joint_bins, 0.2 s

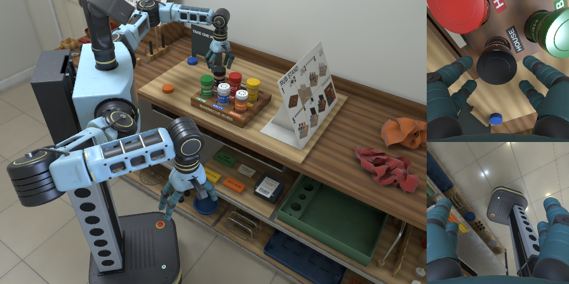R joints 63 129 -46 134 -62 93 -6, 242 -421 253, 0 0 -100, -95 -31 0, 112, tips 19 -66 131, 19 66 131, -19 66 131, -19 -66 131. L joints 110 68 -109 92 -83 89 -142, 486 386 166, 0 0 -100, -96 -26 0, 62, tips 20 39 131, 19 -39 131, -19 -38 130, -19 39 131. Torso joints 724. Base. Camera 190 -976 966, 15 72 -67, 98 -18 2

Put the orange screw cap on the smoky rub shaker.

128 128 128 128 128 128 128 255 128 128 128 128 128 128 128 128 128 128 128 128 140 138 132 138 130 143 197 144 128 128 128 128 128 128 128 127 129 128 128 128 128 128 128 128
